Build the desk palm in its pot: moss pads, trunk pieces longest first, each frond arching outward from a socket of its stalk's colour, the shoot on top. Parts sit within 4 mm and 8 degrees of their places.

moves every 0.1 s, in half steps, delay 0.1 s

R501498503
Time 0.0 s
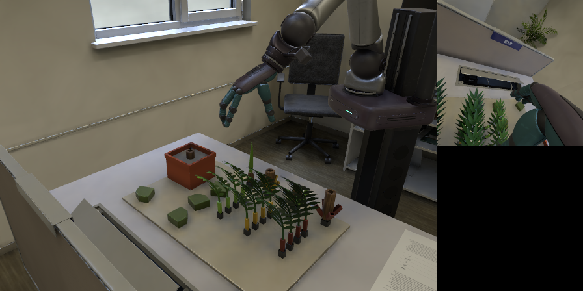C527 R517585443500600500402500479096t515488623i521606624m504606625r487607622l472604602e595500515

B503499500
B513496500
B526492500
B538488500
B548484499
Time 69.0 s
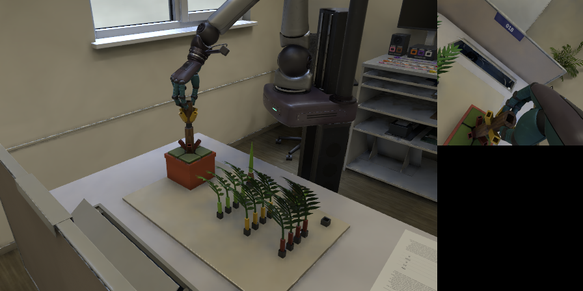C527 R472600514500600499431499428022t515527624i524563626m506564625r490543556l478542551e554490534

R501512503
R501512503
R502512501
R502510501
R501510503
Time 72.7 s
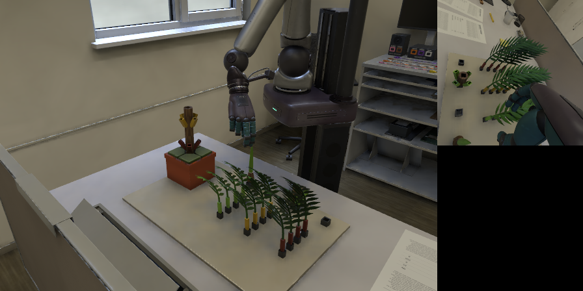C527 R524620481499600507524507403044t514518624i524577625m506577625r490540566l479539560e556492524

R635568440501434498500
R627570444497438497500
R617572449494444498500
R599566458490456497500
R577556468489466496500
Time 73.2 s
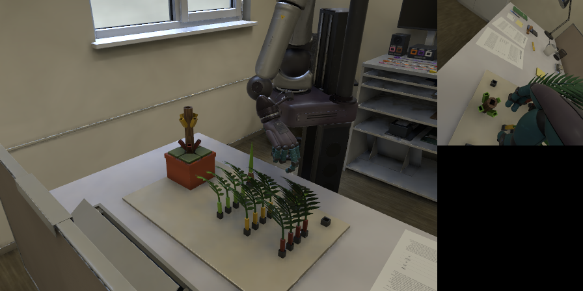C527 R550635469498600505563505422044t514518624i524577625m506577625r490540566l479539560e557501507

R555542478489476496500
R533528488492484498500
R519516493494492498500
hold
R504502501
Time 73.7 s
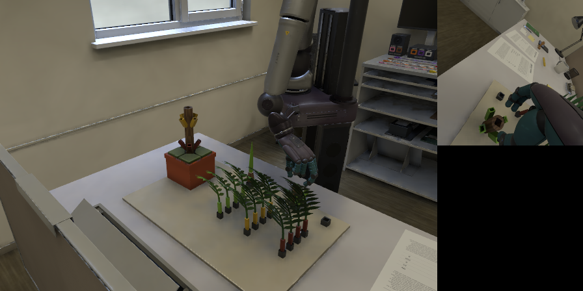C527 R558641465499600500572500430044t514518624i524577625m506577625r490540566l479539560e556506500

hold
hold
R499512504e502512486
R498524506e498522474
R498534506
R501536504
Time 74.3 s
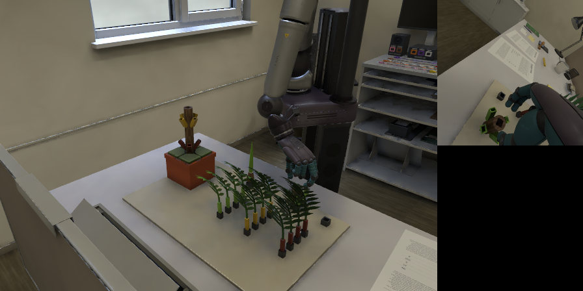C527 R558644465500600500571500430044t514518624i524577625m506577625r490540566l479539560e555509496

R501534504498500499500
R501530504
R499520502
hold
hold
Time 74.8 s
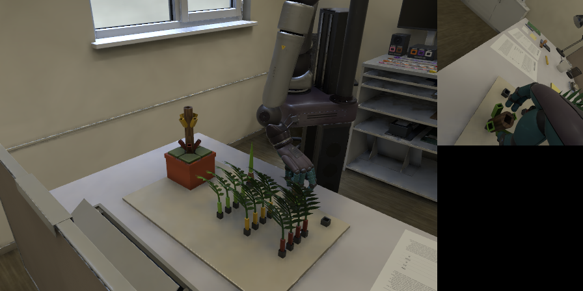C527 R558650466500600499572499430044t514518624i524577625m506577625r490540566l479539560e553513492

R501498503t501505500i500496500m500495500
hold
Ri500496500m500495500
Rt500504500i500496500m500495500
Rt500504500i500496500m500495500
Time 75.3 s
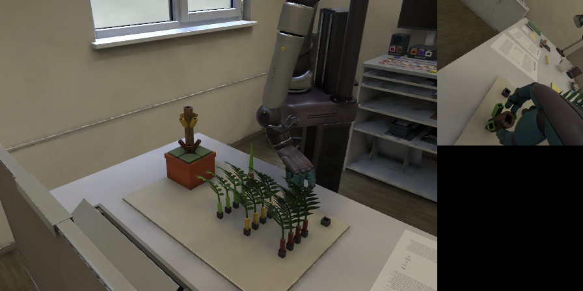C527 R558651466500600499572499430035t515522624i524572625m506571625r490540566l479539560e553514492

Rt500504500i500496500m500495500
Rt500504500i500496500m500495500
Rt500504500i500496500m500495500
Rt499500500i500496501m500499500
Ri500496501m500501500
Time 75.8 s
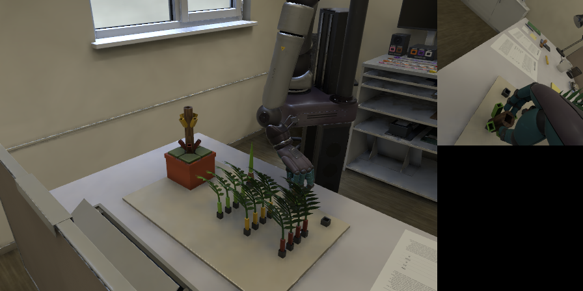C527 R558650466500600499572499430025t515526625i524567625m506565626r490540566l479539560e553514492

Ri500495500
Rt501508499i500498499m500495499
Rt502514497i499497498m500493498r500500497l500500497
Rt502513497
Rt501513497i499495499r500500497
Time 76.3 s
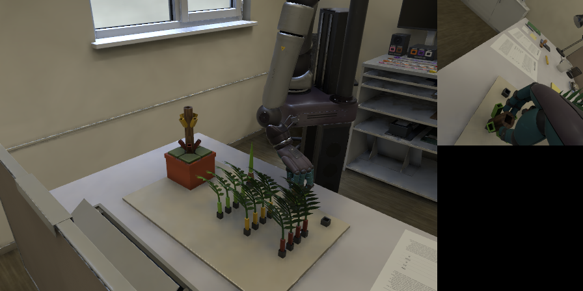C527 R558651466500600499572499430023t515527625i524565626m506565626r490540565l479539559e553514492

Ri499494498m499493497r500500497l501500498
Rr500500497l501501498
Rl501501498
Rt500513497m500494498r500500497l500500498
hold
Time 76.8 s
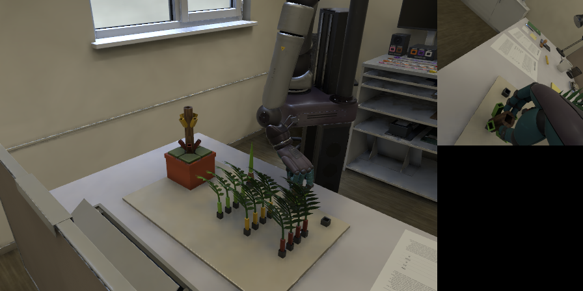C527 R558651466500600499572499430022t516527625i523565625m506564625r490540560l479540555e553514492

Rr500501497l500500498
R501490503
R501476503
R499460502r499501499l500501499
R499450502
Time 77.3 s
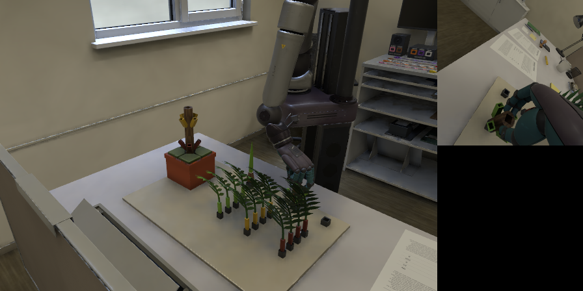C527 R558648466500600499572499430022t515527625i523565625m506565625r490541557l479540552e554512493

R494442504501502498500
R484434510501508498500r500501499l500501499
R464424522501520496500
R440412536503532497500
R419404550503542497500e511440604
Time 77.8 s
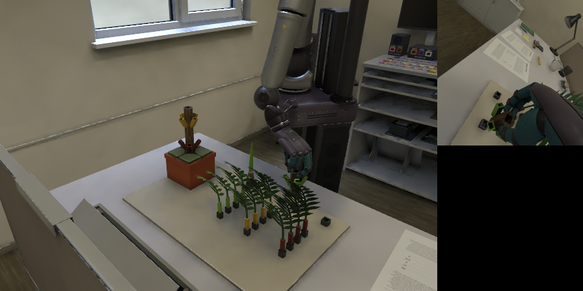C527 R553633469501600500565499424022t515527625i523565625m506565625r490542556l478542551e555500508

R402400557503550497500e516442614
R393402565501554496500t500514496m500493497r500501500
R388402567501556498500t500516495i499493498m500492497
R386404568502556501500t501517495m500491497
R385406570504556501500t501517495i499492498
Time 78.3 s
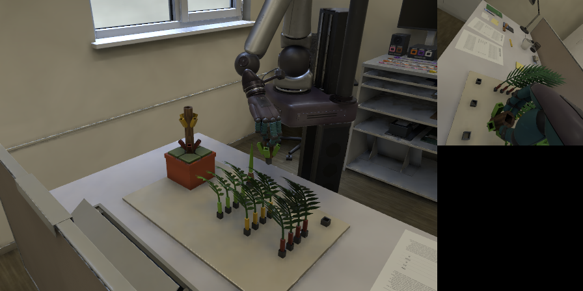C527 R531612481503600499531498405022t515528624i523565625m506565625r490543556l478542551e559489534

R383408572503558503500
R383410572503558503500m500491496
R380412573504560506500
R378414572506560506500
R374416571508562507500
